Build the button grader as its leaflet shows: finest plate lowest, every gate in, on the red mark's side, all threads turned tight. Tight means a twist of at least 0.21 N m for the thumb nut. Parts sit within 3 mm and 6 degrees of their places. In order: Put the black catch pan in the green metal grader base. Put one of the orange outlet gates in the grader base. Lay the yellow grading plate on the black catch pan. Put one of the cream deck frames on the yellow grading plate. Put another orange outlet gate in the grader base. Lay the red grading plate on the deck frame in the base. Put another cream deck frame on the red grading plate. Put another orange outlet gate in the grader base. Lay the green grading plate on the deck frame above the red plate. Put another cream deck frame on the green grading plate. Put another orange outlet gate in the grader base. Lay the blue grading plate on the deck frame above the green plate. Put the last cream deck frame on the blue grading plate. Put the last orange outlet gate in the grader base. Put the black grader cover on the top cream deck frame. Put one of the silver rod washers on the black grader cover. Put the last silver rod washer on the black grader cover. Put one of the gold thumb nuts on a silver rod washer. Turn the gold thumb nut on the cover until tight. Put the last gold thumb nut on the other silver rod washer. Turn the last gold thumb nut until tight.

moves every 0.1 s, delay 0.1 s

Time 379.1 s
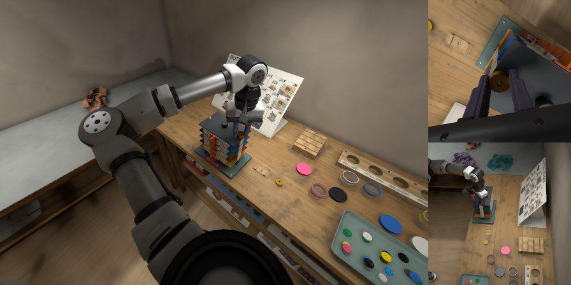C547 R524606355501600500400501497027e445564314 E510547

hold
R500500500500501500514
hold
hold
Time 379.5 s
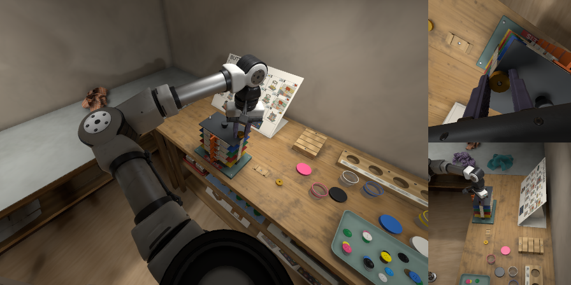C547 R524606355501600500400501497027e445564314 E510547

hold
hold
hold
hold
hold
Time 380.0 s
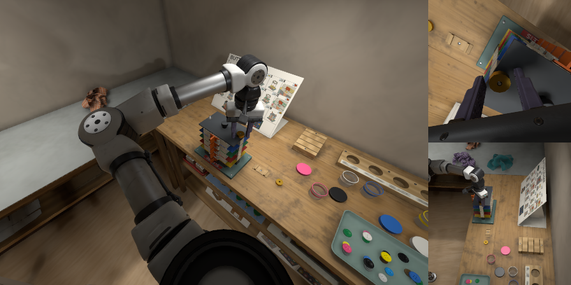C547 R524606355501600500400501498041e445564314 E510547

hold
hold
hold
hold
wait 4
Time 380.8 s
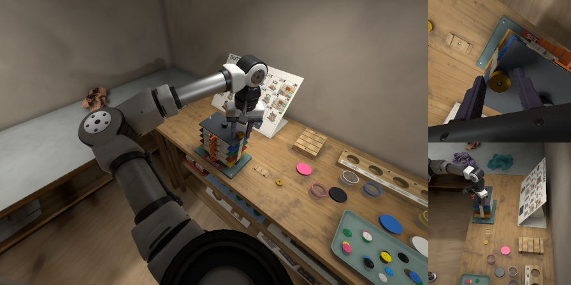C547 R524606355501600500400501498041e445564314 E510547

hold
hold
hold
hold
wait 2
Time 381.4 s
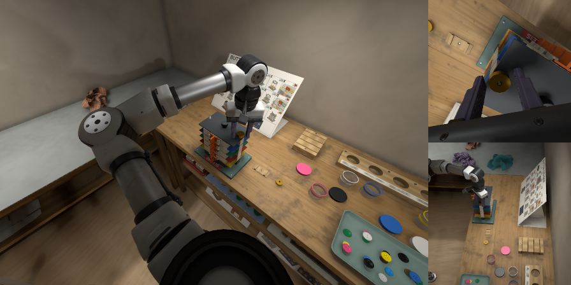C547 R524606355501600500400501498041e445564314 E510547

hold
hold
hold
hold
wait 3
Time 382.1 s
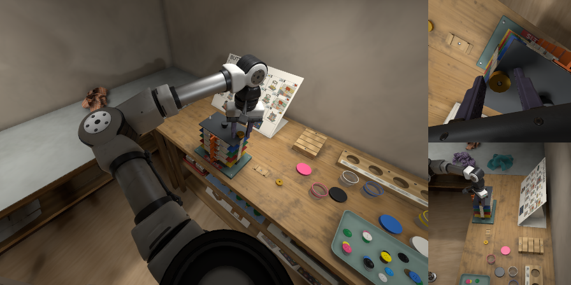C547 R524606355501600500400501498041e445564314 E510547

hold
hold
hold
hold
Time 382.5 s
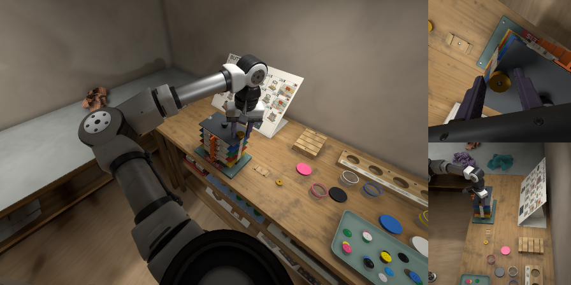C547 R524606355501600500400501498041e445564314 E510547

hold
hold
hold
hold
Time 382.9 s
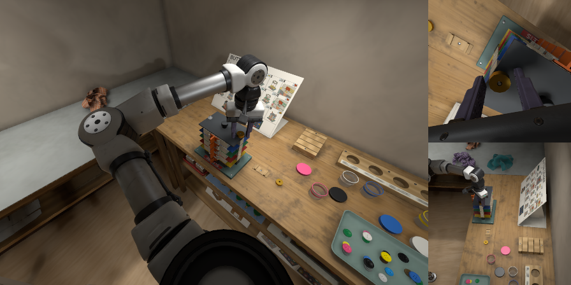C547 R524606355501600500400501498041e445564314 E510547

hold
hold
hold
hold
